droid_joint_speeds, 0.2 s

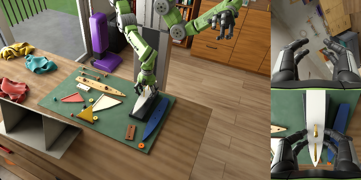R joints -47 35 9 48 143 113 97, 451 205 94, 0 0 -100, -5 100 0, 42, tips 18 -29 145, 18 29 145, -18 27 145, -18 -31 146. L joints 88 -23 52 108 121 -112 -36, 342 482 491, 100 0 -9, -8 49 -87, 39, tips 18 28 147, 18 -27 146, -18 -28 147, -18 28 147. Torso joints 815. Base. Camera 1243 534 935, -65 -32 -69, -45 89 1

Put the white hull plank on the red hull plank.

[0.00, -0.01, 0.00, 0.01, 0.00, 0.00, 0.00, 0.65, 0.000, -0.020, 0.005, 0.000, 0.034, 0.005, 0.000, 0.038, 0.006, 0.000, -0.031, 0.005, 0.00, 0.00, 0.00, 0.00, 0.00, 0.00, 0.00, 0.69, 0.000, 0.000, 0.000, 0.000, 0.000, 0.000, 0.000, 0.000, 0.000, 0.000, 0.000, 0.000, 0.000, 0.000, 0.000, 0.00]
